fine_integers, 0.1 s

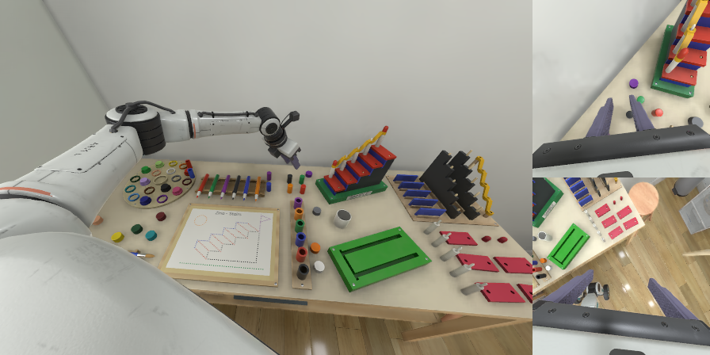R 329 -419 1107, 17 -4 -98, -26 -97 0, 128. L 685 216 832, 50 -19 -85, -34 -94 1, 38. Base. Head 29 43. Camera 143 40 1277, 64 35 -68, 48 -88 0
32900,-41869,110711,30806,-4089,2702,12800,68525,21559,83198,28801,-5064,8284,3800,0,0,0,4991,7535

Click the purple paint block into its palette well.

32902,-41873,110689,30817,-4090,2696,12800,71424,17713,83182,28453,-5656,8569,3800,3,-1,-4,4972,7535
